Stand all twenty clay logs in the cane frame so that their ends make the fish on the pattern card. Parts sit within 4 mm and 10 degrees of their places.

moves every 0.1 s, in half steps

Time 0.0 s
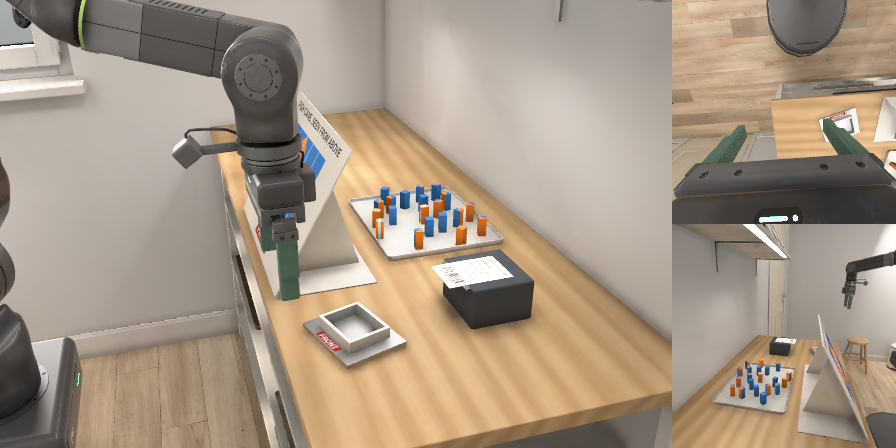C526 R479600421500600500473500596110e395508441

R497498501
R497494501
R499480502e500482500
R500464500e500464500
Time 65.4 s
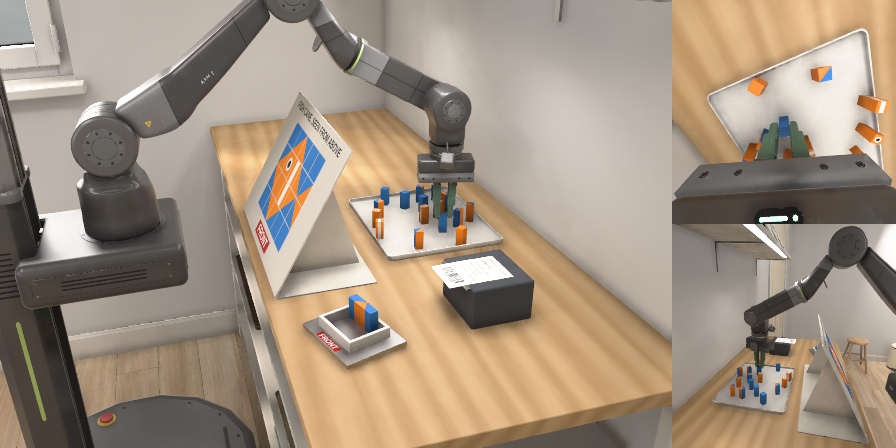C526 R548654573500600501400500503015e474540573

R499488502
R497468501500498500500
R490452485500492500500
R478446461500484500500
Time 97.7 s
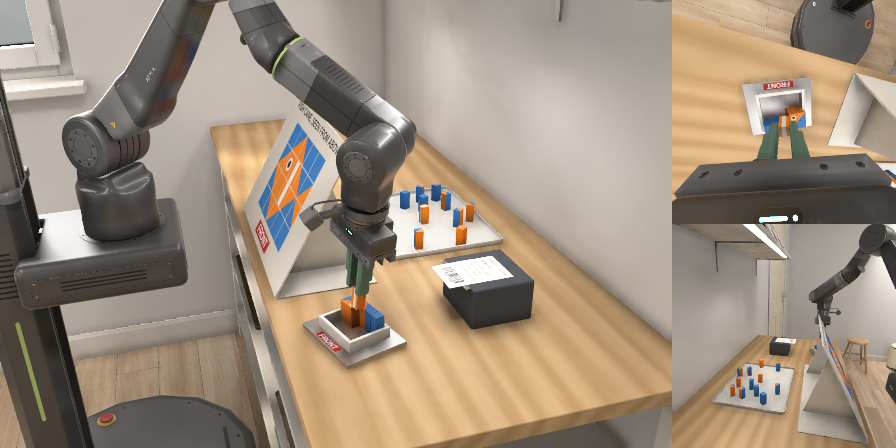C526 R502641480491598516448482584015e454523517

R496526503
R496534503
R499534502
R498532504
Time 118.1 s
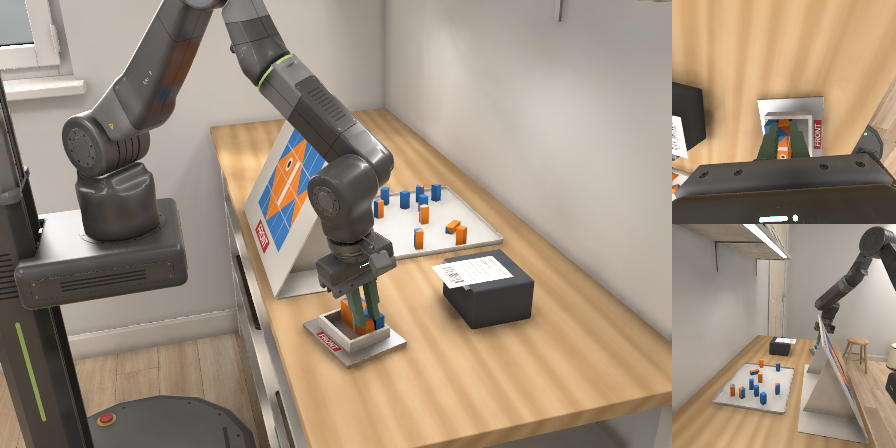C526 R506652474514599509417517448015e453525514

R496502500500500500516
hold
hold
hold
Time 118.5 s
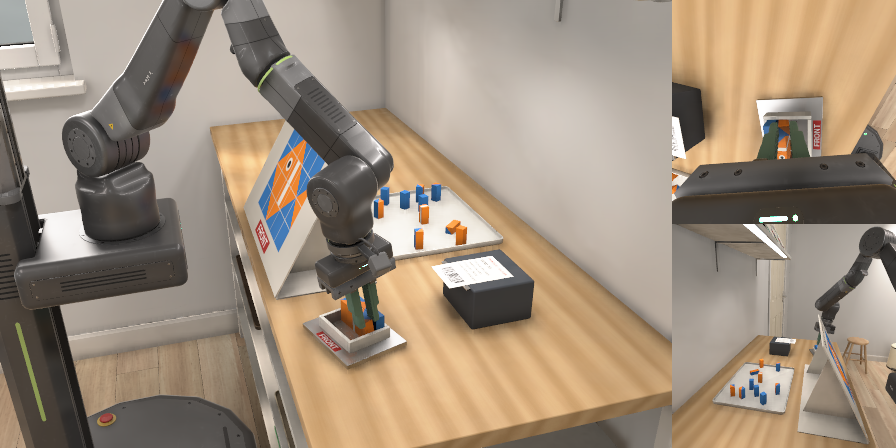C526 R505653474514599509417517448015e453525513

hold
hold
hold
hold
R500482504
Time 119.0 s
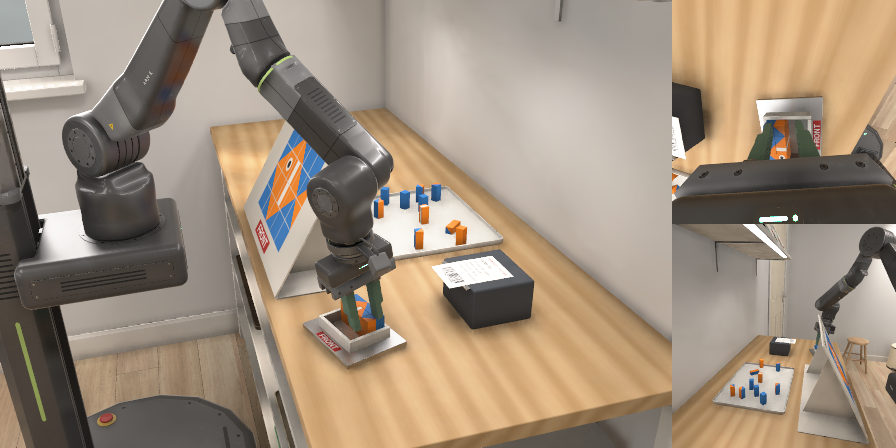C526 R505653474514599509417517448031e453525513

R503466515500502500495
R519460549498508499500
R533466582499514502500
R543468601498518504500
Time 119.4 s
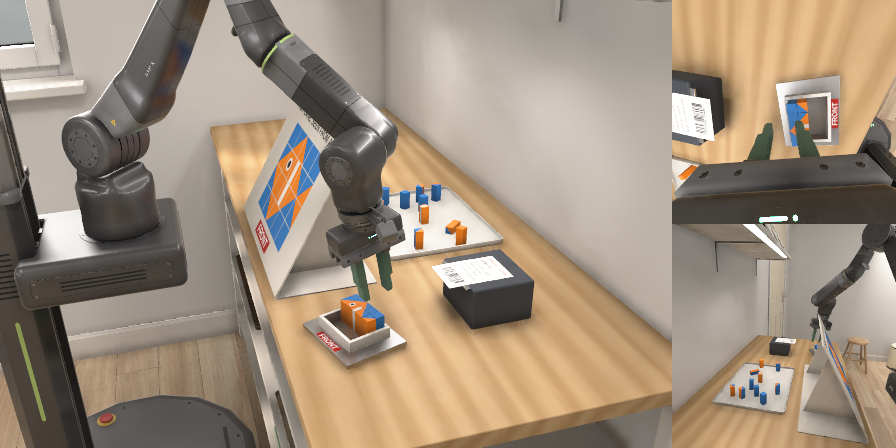C526 R511645486514599507413516454031e452520521

R546472607498524504500
R546478612498530504500
R545484611500534504500
R545486609500538504500
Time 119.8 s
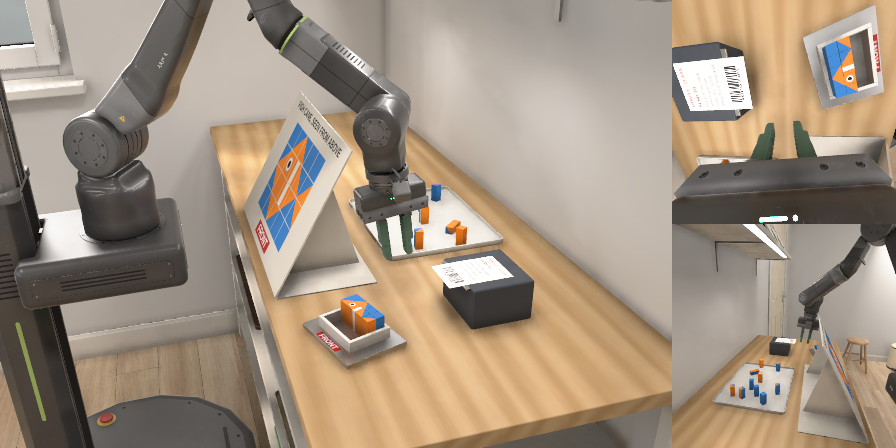C526 R521640510512599503404512475026e454517537

R547490610500540504500
R548496613500542504500
R547502610502542505500
R547506610502542505500
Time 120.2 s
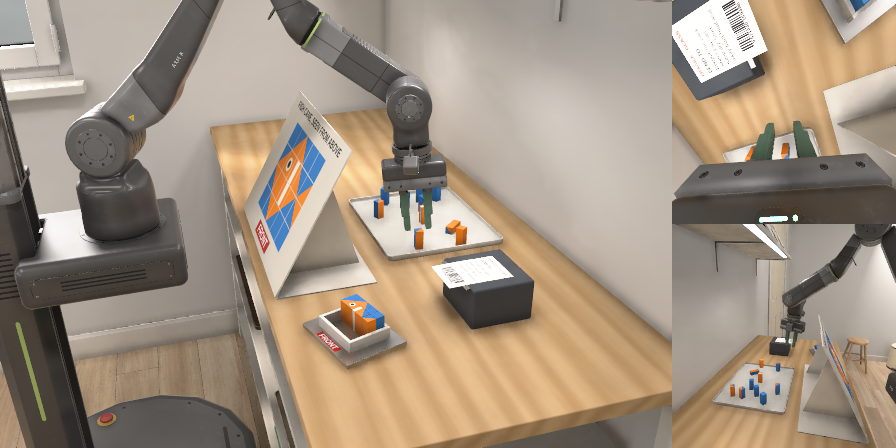C526 R532640534508600499400508506026e459520550

R550508609502542505500
R552510610502542505500
R553512608503540504500
R554516607503536504500
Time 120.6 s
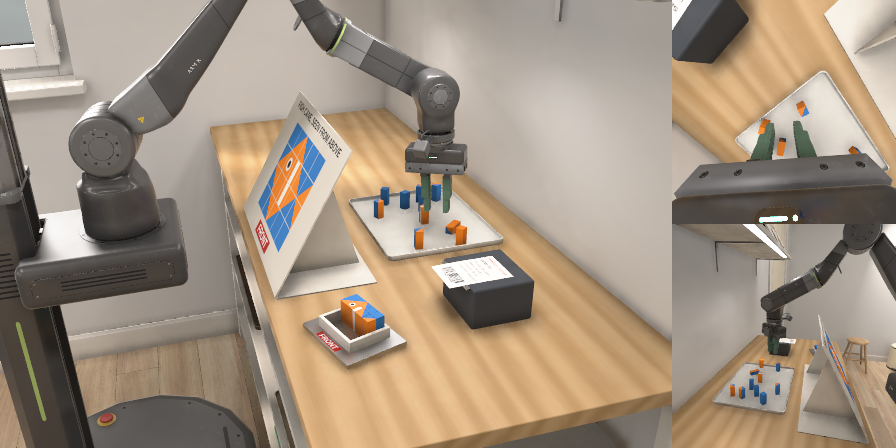C526 R544643558503600498407504536026e466528563

R554518602504532505500
R552516589504528502500
R546514575502522501500
R532510554502514501500
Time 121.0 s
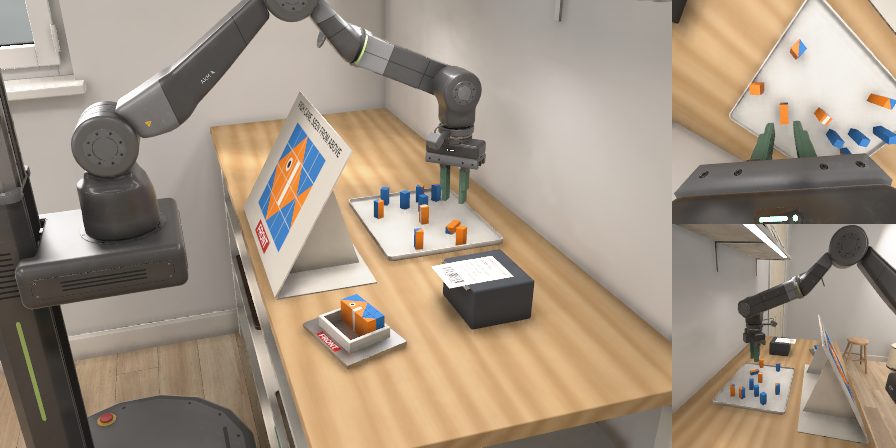C526 R555647576501600499415501553026e474539574

R519506533502510501500
R508500514
hold
hold
hold
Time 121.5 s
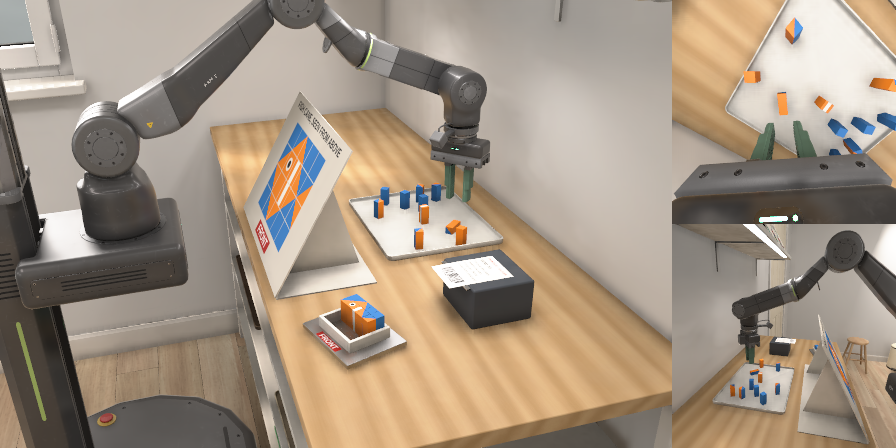C526 R557647579500600500417500556026e476543576

hold
hold
R499498497
hold
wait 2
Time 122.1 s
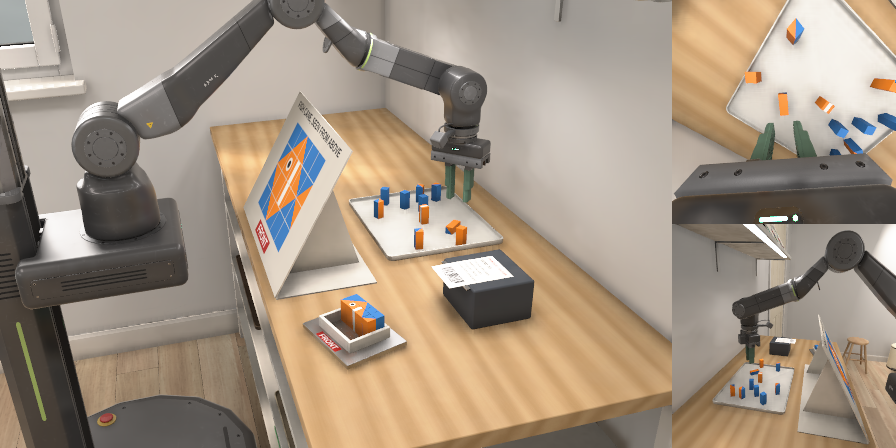C526 R557647579500600500417500556026e476543575

R497494501
R496490498504500497500
R494484494511500492500
R491482488521500486500
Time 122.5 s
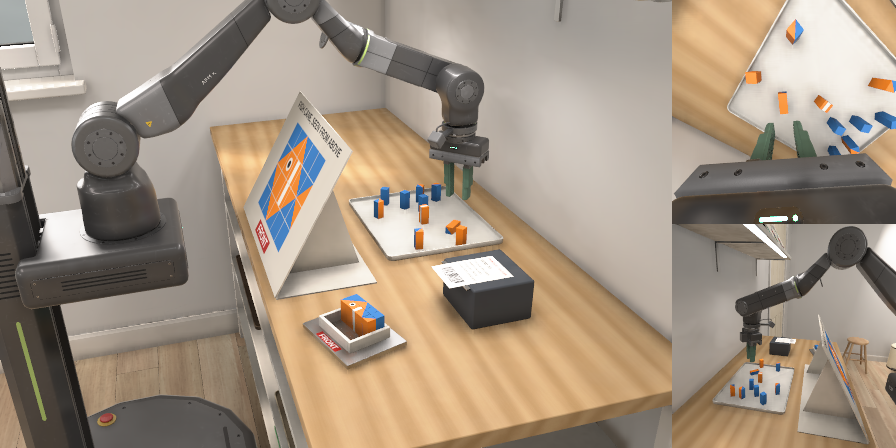C526 R556645578504600506417500556026e474540574

R485488481531500480500
R481498476538500475497
R482506479543500471500
R486510483544500469500
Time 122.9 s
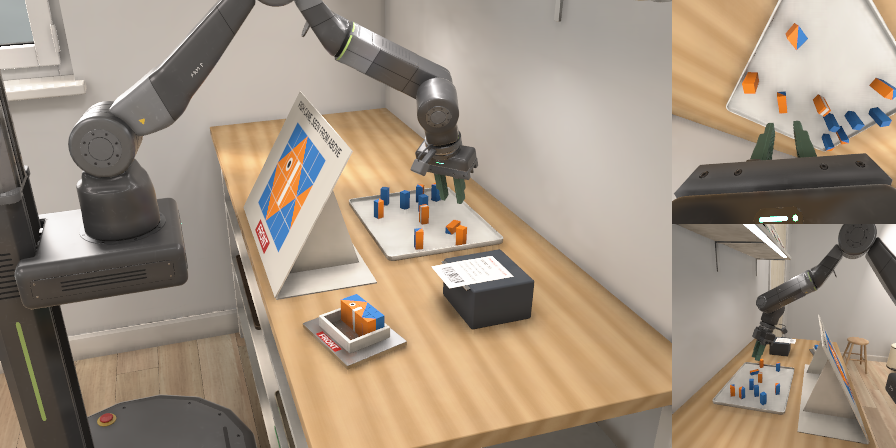C526 R553646574523591534417500556026e469531563

R494512490543500471500
R497510496538500475500
R500506500528500481500
R501504503518500487500
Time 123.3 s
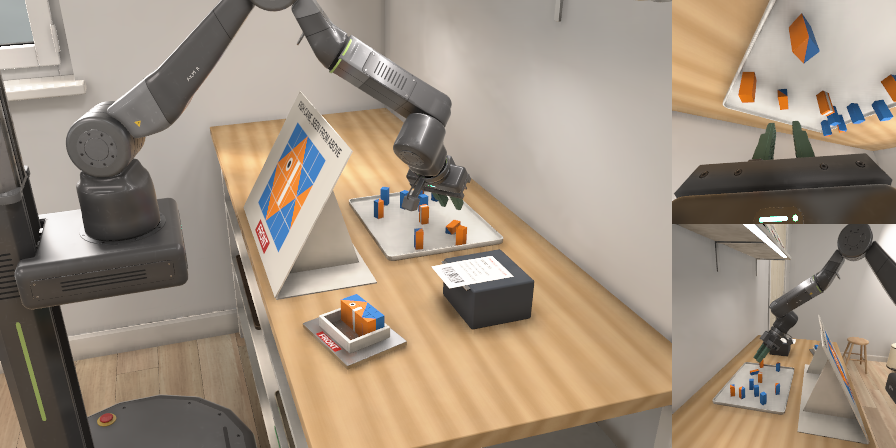C526 R553648573537575554417501556023e470531553

R498502504511500492500
hold
hold
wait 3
R498498504
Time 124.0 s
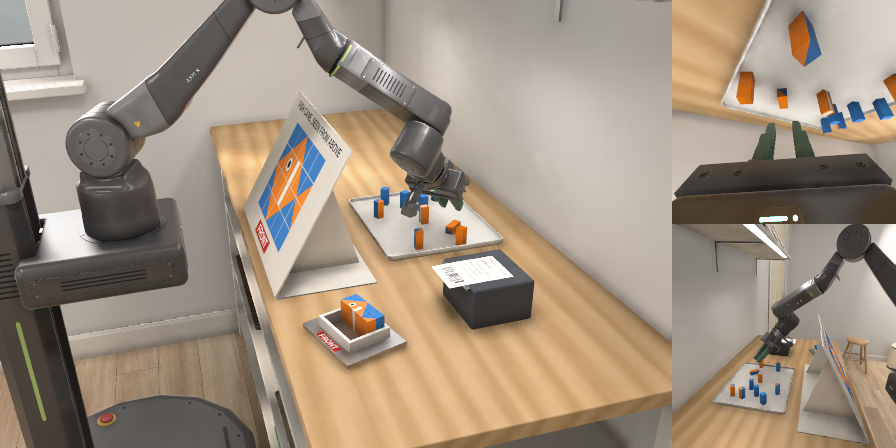C526 R553648573539573557417500556023e471532551

hold
hold
R497500501
hold
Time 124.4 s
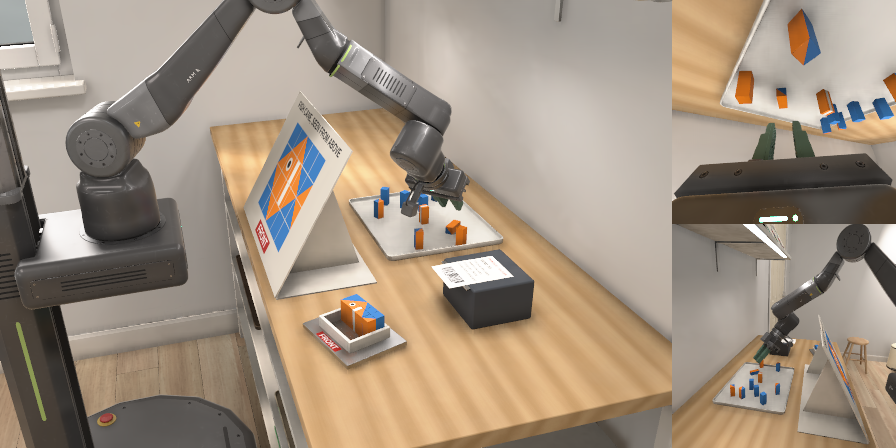C526 R553648574539573557417500556023e471532551

hold
R498508499
R498518499
R497526501500498500500
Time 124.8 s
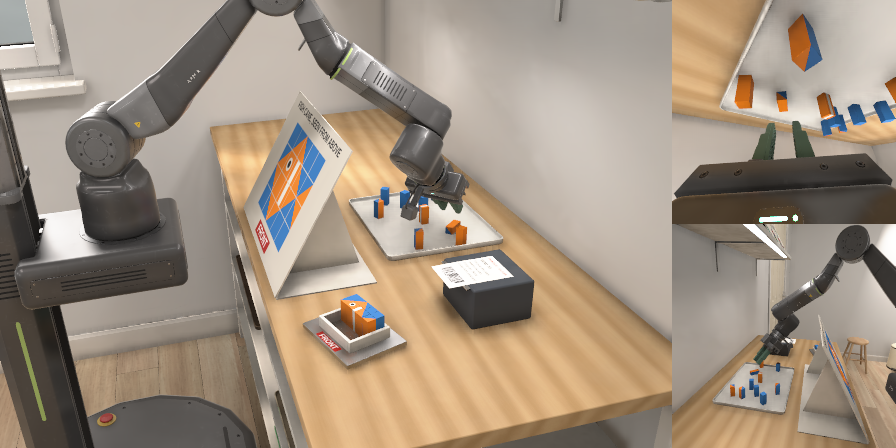C526 R553650573539573557417500556023e472534551

R497530501
R497534501
R497534501
R497528501
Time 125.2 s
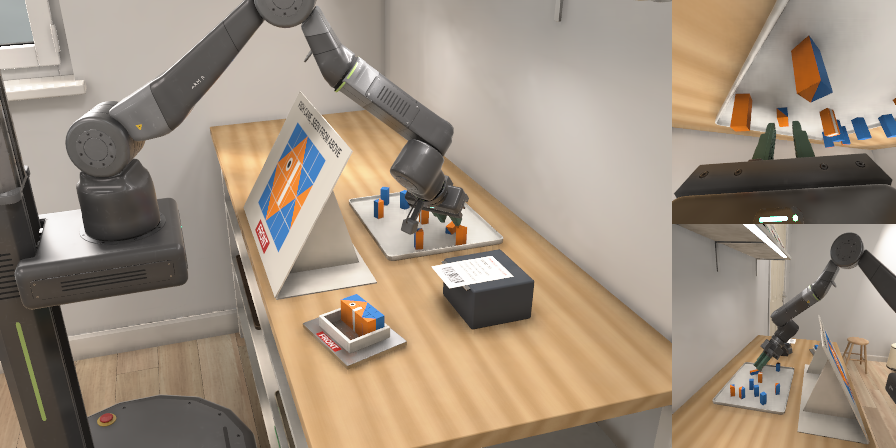C526 R553658573538573557417500556023e475538550

R498520499
R498512499
R497504501
hold
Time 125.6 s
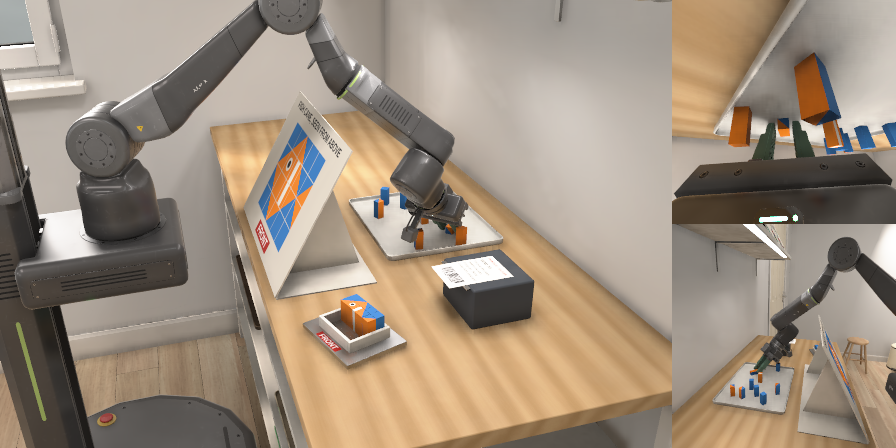C526 R553661573538573557417500556023e477541550

R499498502
R499498502500500500490
hold
hold
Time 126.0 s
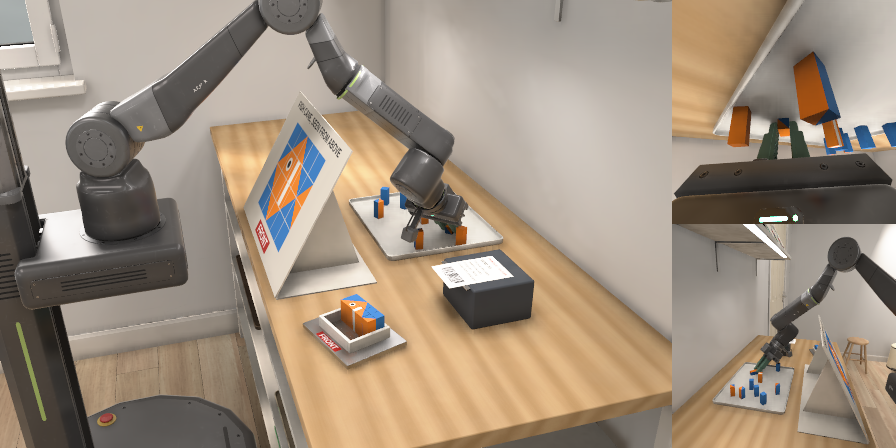C526 R553661573538573557417500556015e477541550

hold
hold
R498498499500500500497
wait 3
R499498502
R499496502
R497492501
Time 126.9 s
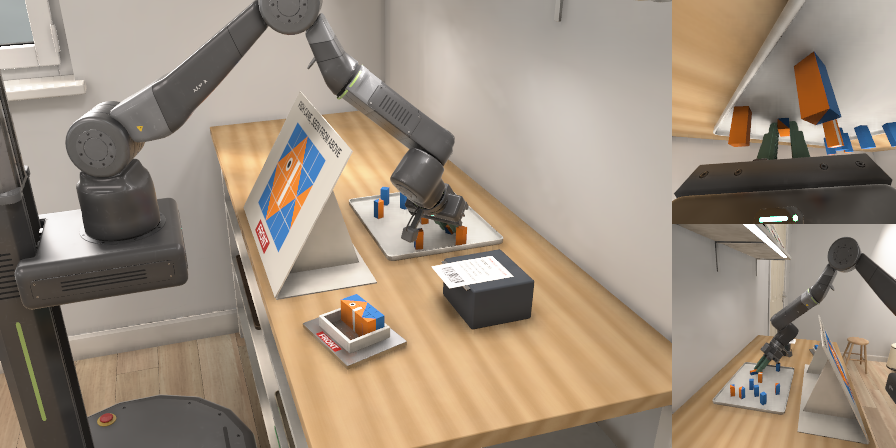C526 R553661573538573557417500556015e477541550

R497488501
R497484501
R497482501497500501500
R497482501494500503500
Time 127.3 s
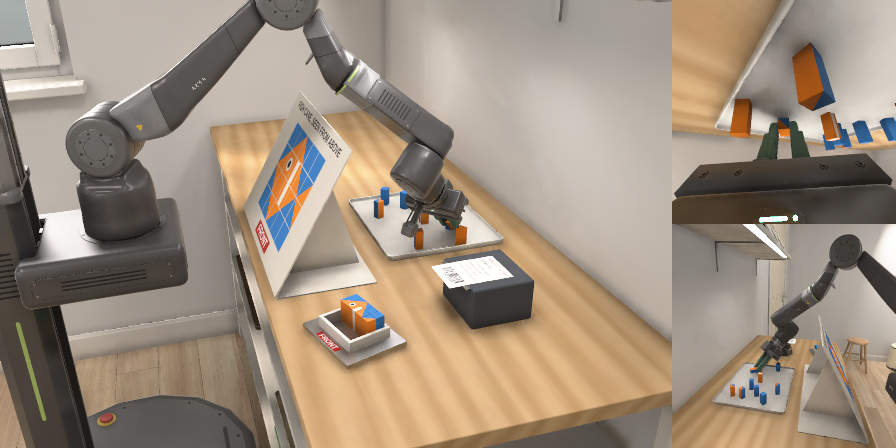C526 R553658573538573557417500556015e475538550

R496480500489498508500
R496476498483498511500
R496474495475498516500
R494474494468498521500
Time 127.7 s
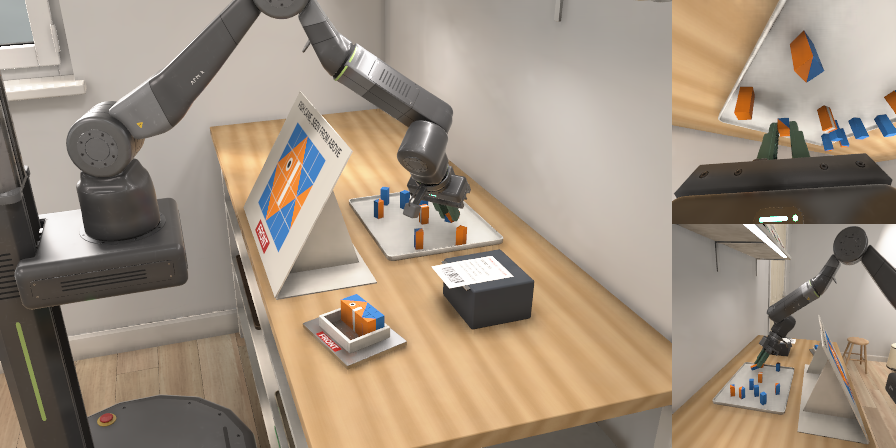C526 R552654573531583547416500554015e472534555

R492472493462498525500
R490474493456498526500
R487474491452498529500
R482476490449498531500
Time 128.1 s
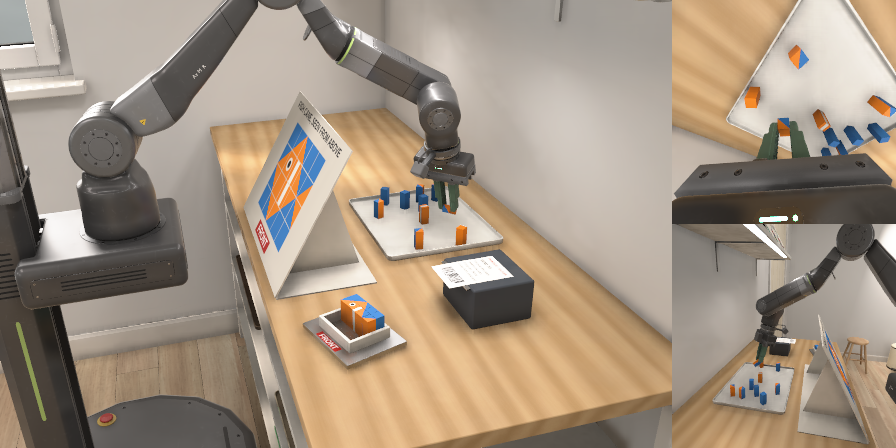C526 R550648571512597520415500553015e470533565

R481478489446498532500
R477482492446498532500
R474486493447498530500
R474490493450498530500
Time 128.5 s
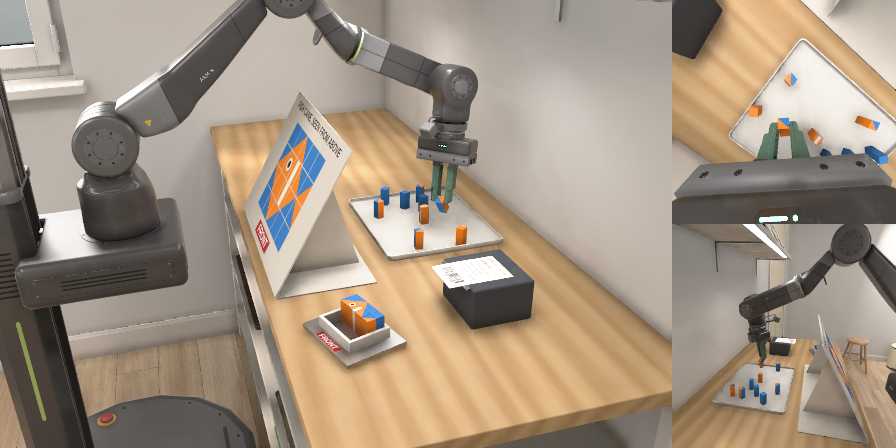C526 R546644569489598481414500552015e473539576

R474492493450496530500
R477494492453496527500
R481496494459498525500
R485498494465498522500
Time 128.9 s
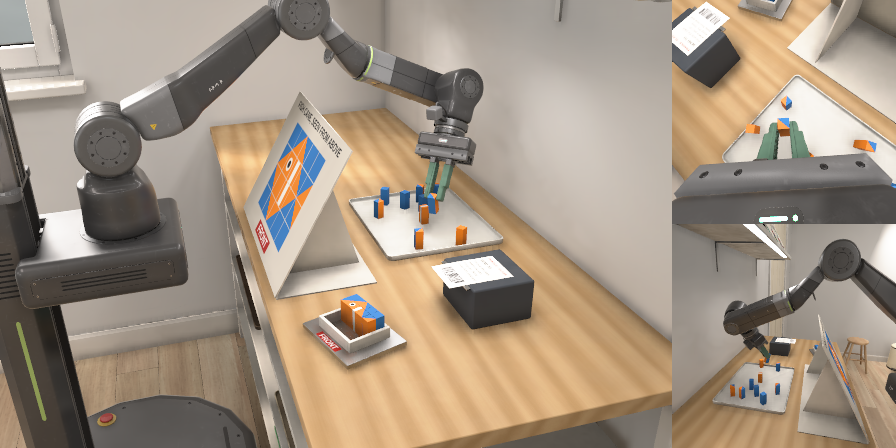C526 R542642568472582450413500550015e478551585

R489500496471498516500
R493500496478500511500
R495500497486500508500
hold
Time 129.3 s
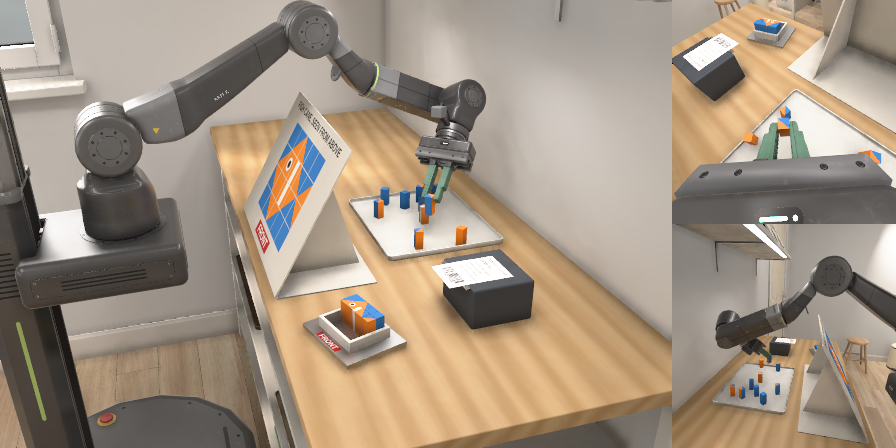C526 R541642567465569437413500549015e481560589

hold
hold
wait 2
R499500497
hold
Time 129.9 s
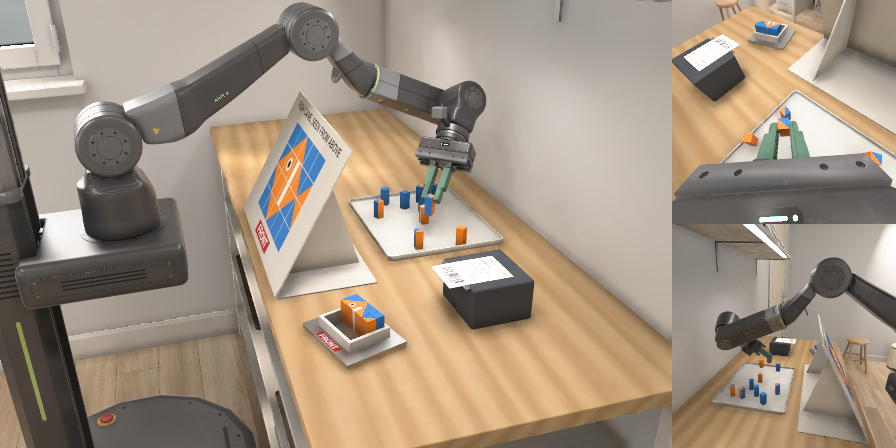C526 R541643567465569437413500549015e481560589

hold
hold
R496516498
R498534499
R498550499
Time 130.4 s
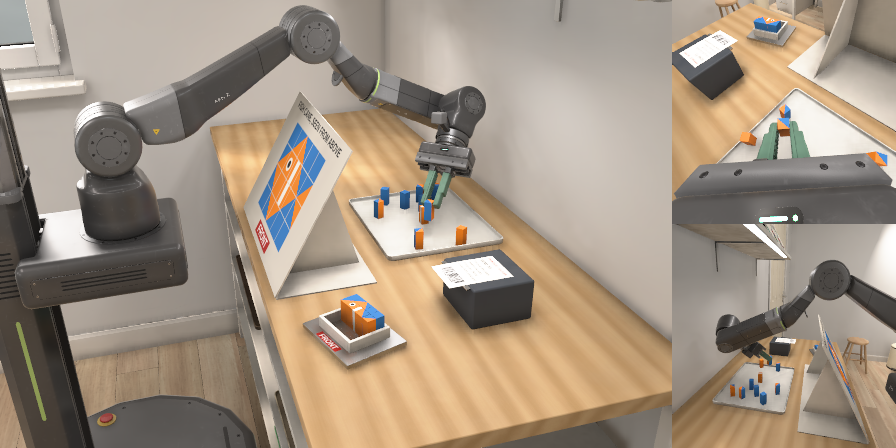C526 R540647567464569437413500549015e482563589

R498554499
R498542499
R498526499
R498514499
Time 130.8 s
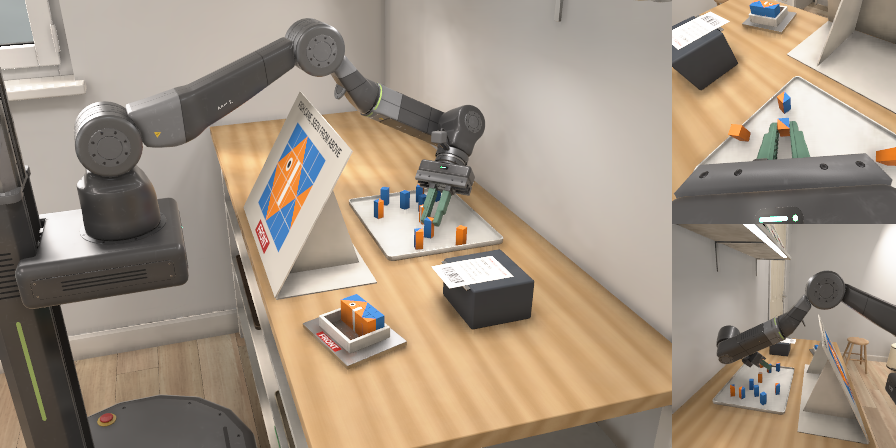C526 R540656567464569437413500549015e484568590

R498506499501500498500
hold
R498500499500500500511
hold
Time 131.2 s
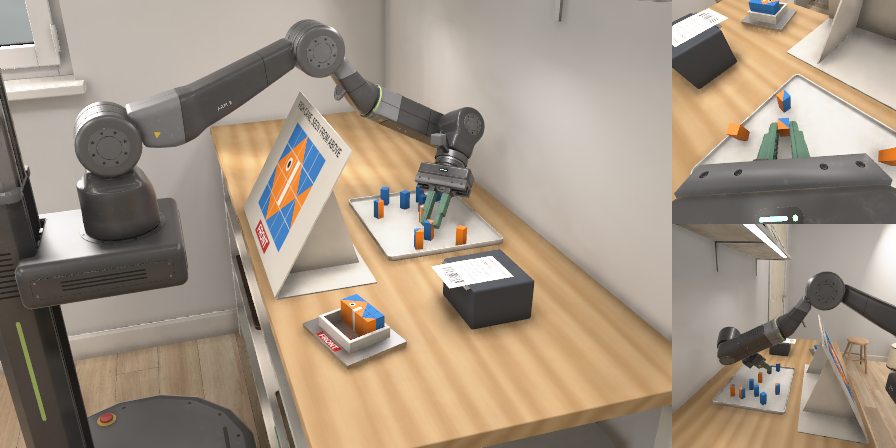C526 R540657567465569437413500549015e484569590

hold
hold
hold
hold
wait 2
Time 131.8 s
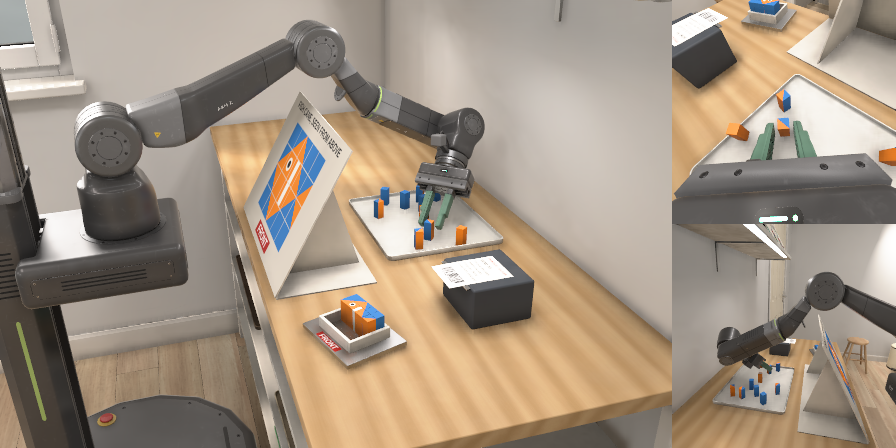C526 R540657567465569437413500549026e484569590

hold
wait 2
R497480501
R497462501
R500450500
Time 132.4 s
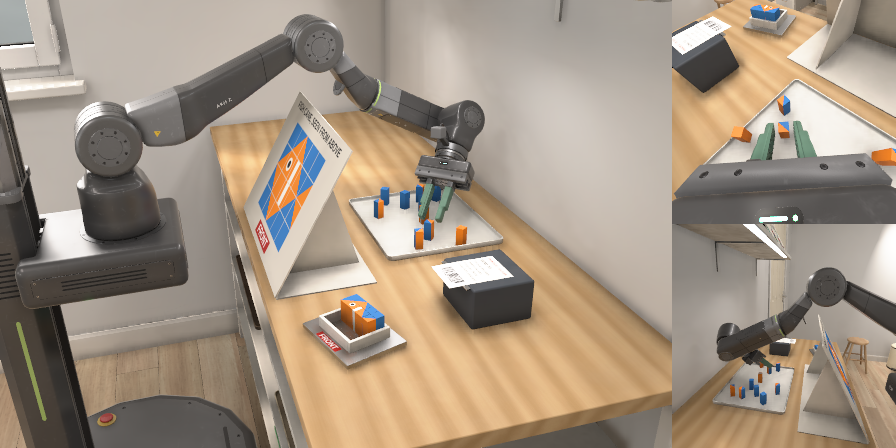C526 R540653567465569437413500549026e483566590

R498448499
R498462499
R498482499504500497500
R497492496513500493500
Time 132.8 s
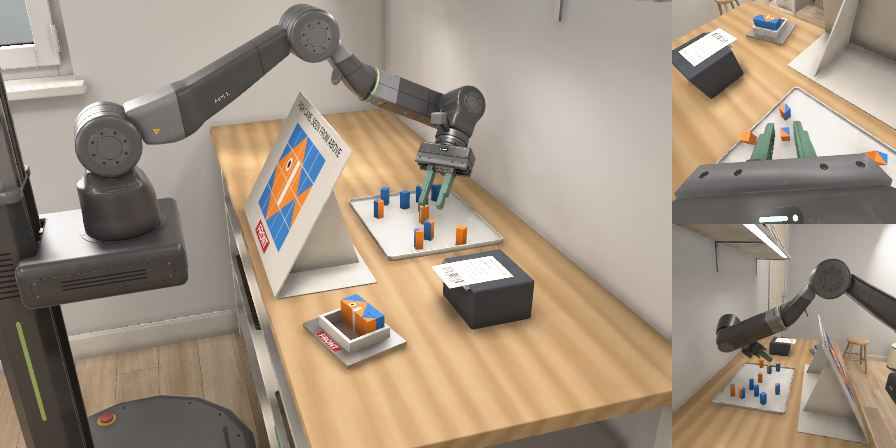C526 R540645567466571438413500549026e481561589

R494492494523500487500
R493494492534500480500
R492498489543500476500
R494502490549500472500
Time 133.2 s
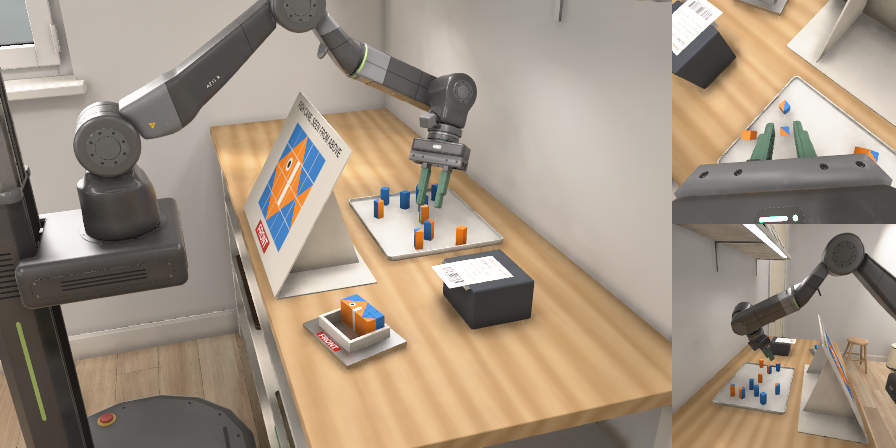C526 R539645565476586456413500549026e476546582

R497506494552502471500
R498508499549502472500
R499508502543500476500
R500504504533500481500
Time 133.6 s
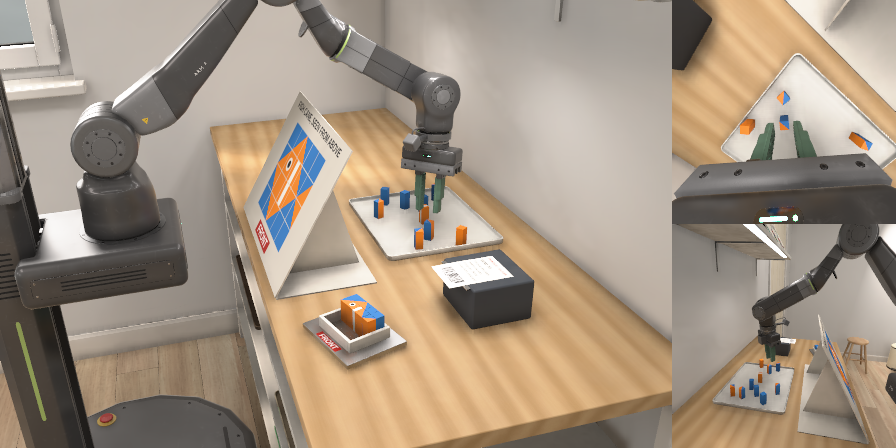C526 R539647565496600493413500550026e469532571

R501502503523500487500
hold
R499500502504500497500
hold
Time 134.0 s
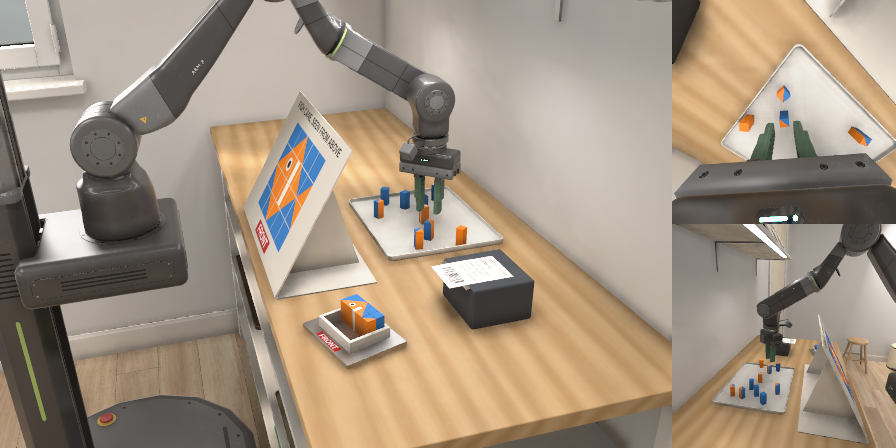C526 R540648565501600501413500550026e468530568

hold
R498514499
R498528499500502500500
R498532499
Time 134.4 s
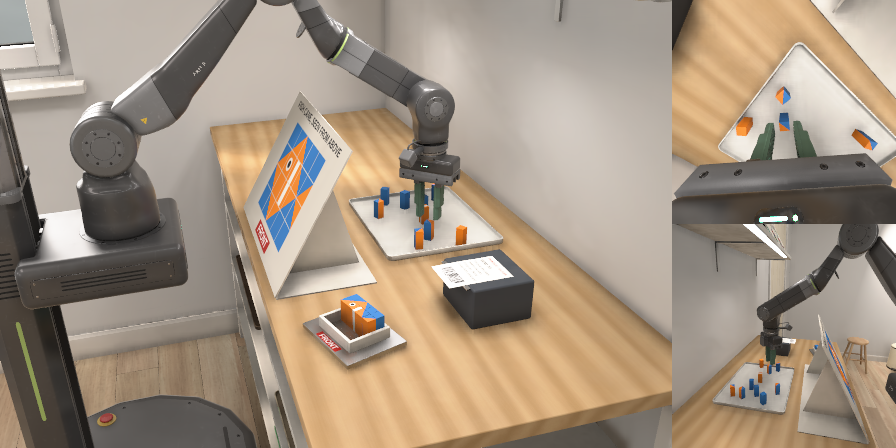C526 R540652565501600501414500550026e469531568

R497522501
R497512501
hold
R498502499
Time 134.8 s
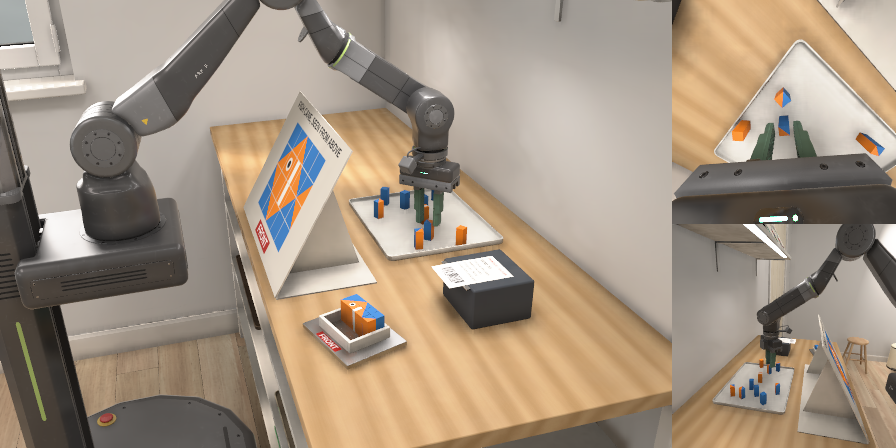C526 R540654565501600501414500550026e470533569

R498500499500500500487
hold
hold
R497498501
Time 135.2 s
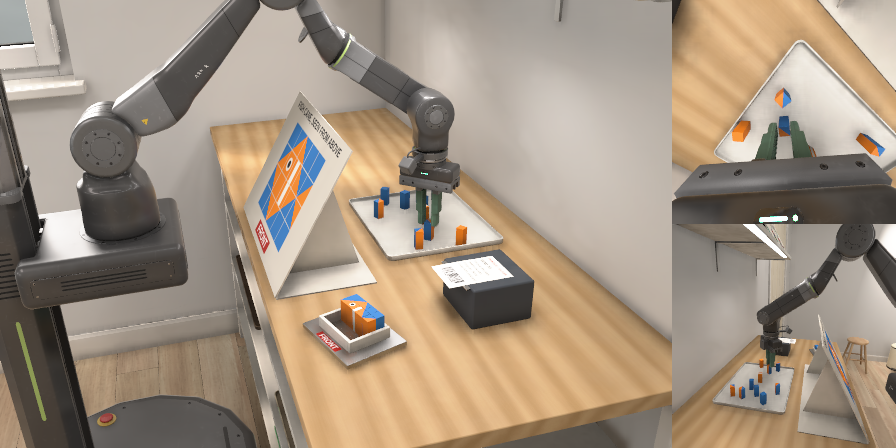C526 R540654565500600501414500550018e470533569

hold
hold
hold
R498498499500500500497
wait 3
R497480501
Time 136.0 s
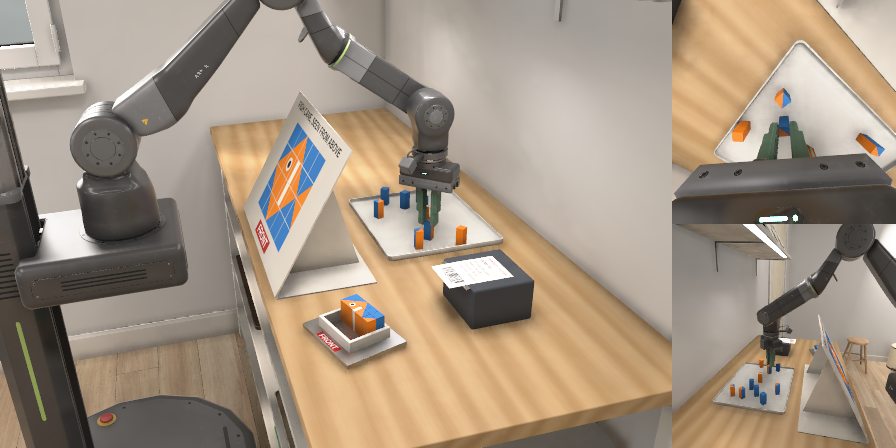C526 R539654565500600501414500550015e470533569

R498458499500502500500
R496434486500506500500
R495424468500508500500
R487440432500512500500
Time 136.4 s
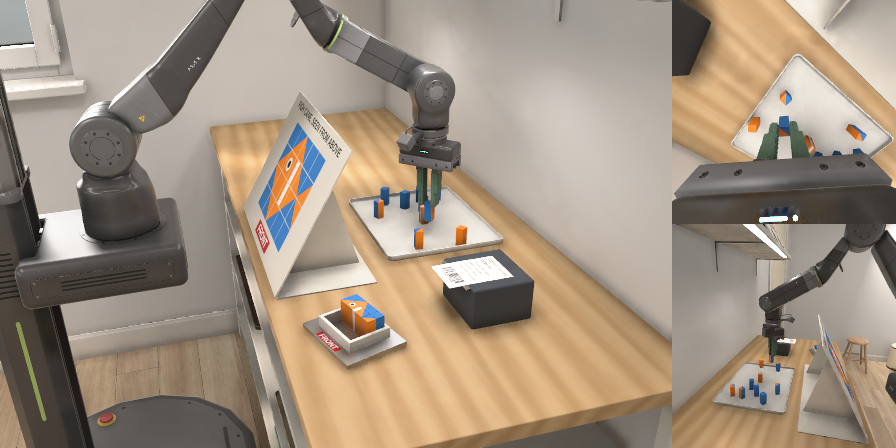C526 R539640560501600501416500554015e465527566

R478462397500516500500
R471474382500520500500
R465474383500522500500
R457480386500522500500
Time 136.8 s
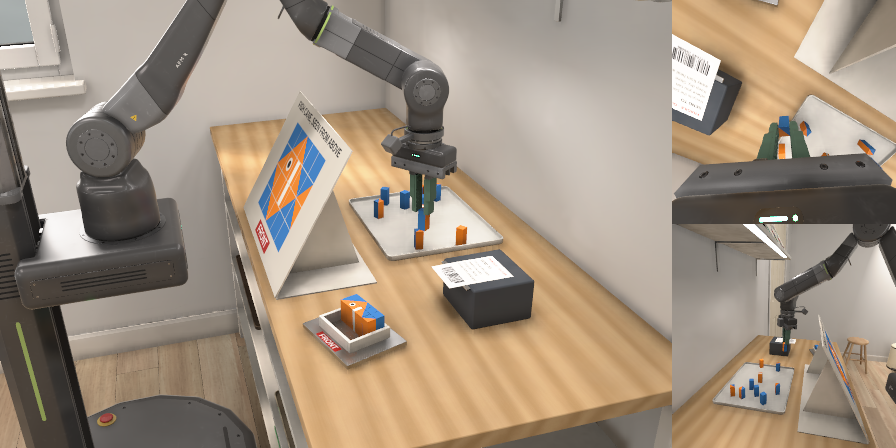C526 R532635535501600501425500567015e460521554

R452484387498524499500
R447490389497524501500
R440496392499522502500
R434502396500520500500
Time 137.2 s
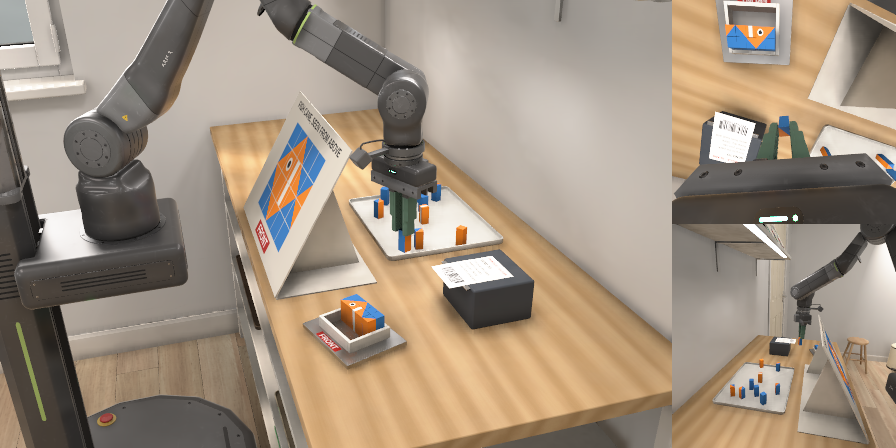C526 R521633511501600501438500578015e455517541

R429508400498518499500
R421516407497514501500
R415520417499512502500
R416520436500508500500
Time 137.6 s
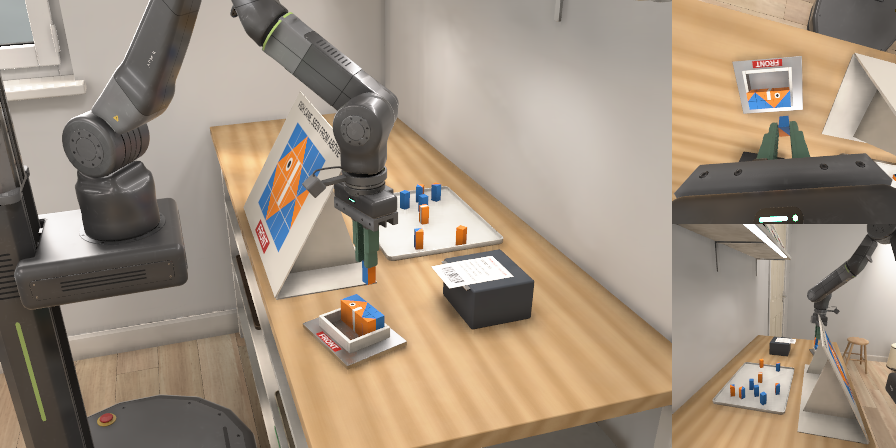C526 R506637493501600500446500584015e449515531

R425520454
R444516474
R462512486
R481504497
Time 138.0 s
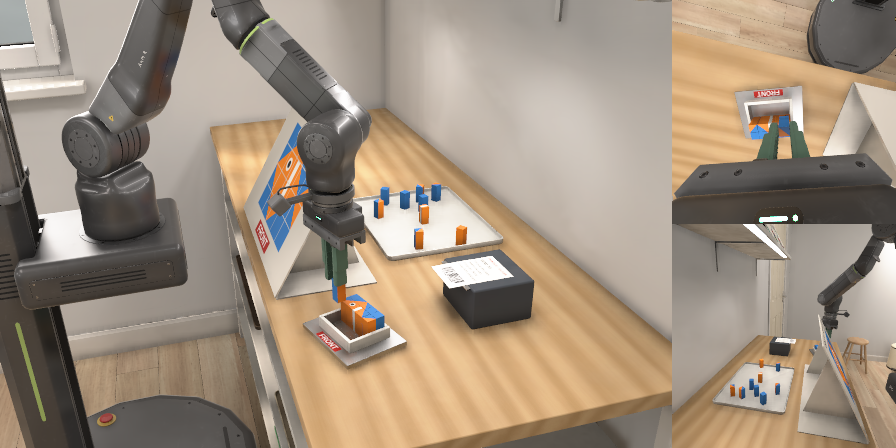C526 R493641486501600500447500585015e445513526

R493500501
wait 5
R499498502
hold
hold
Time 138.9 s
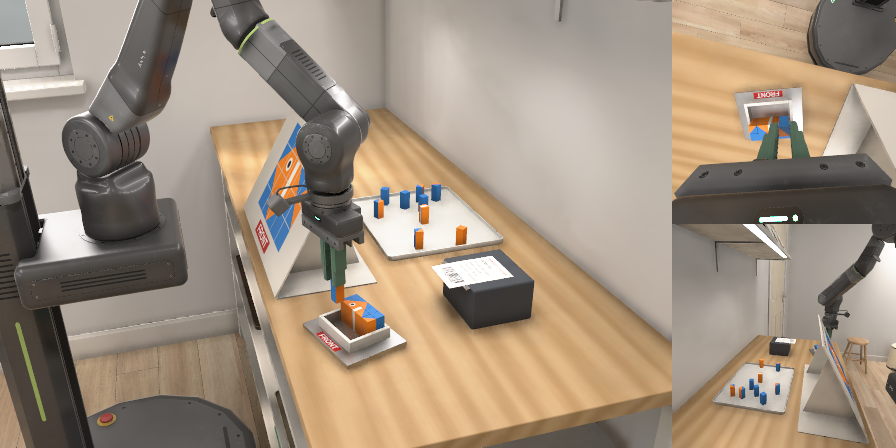C526 R493641486501600500447500585015e445513526

R498514504
R498528504499502497500
R498534504
R496534503
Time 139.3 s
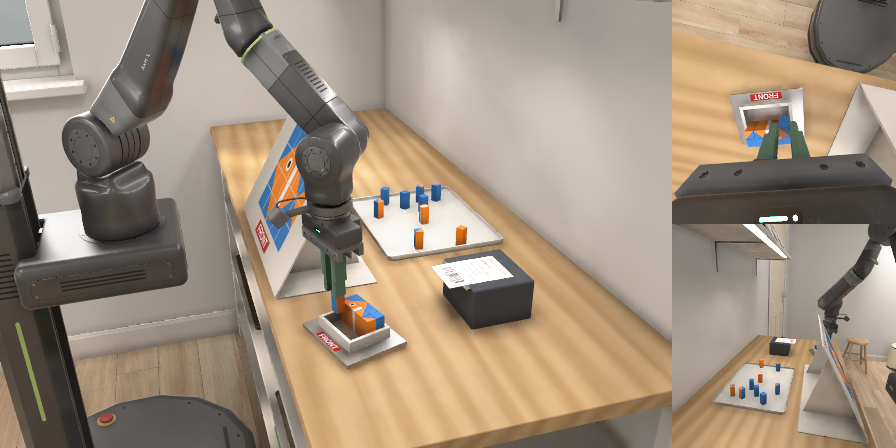C526 R493647486502600500448501585015e448516525

R498532504
R500530504
R500518504
R499508502
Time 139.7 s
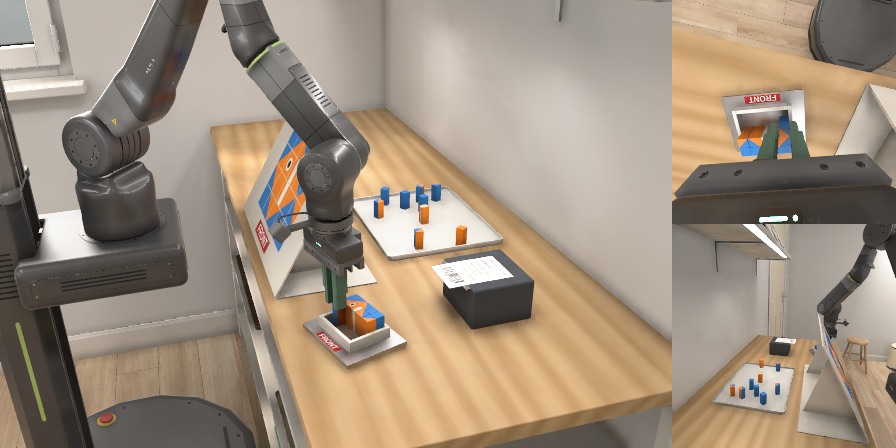C526 R493652487502600500448501585015e451519524

hold
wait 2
R499498502500500500516
hold
hold
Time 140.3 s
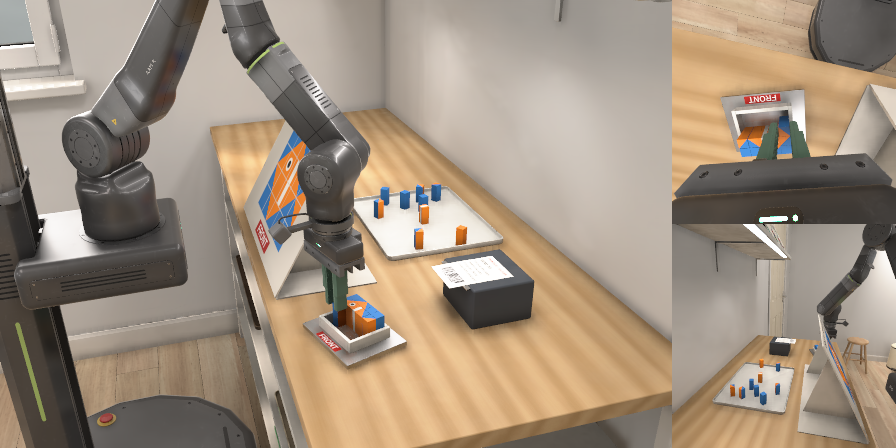C526 R493653487502600500448501585016e452519523

hold
hold
hold
R503484504
R511468508500498500495
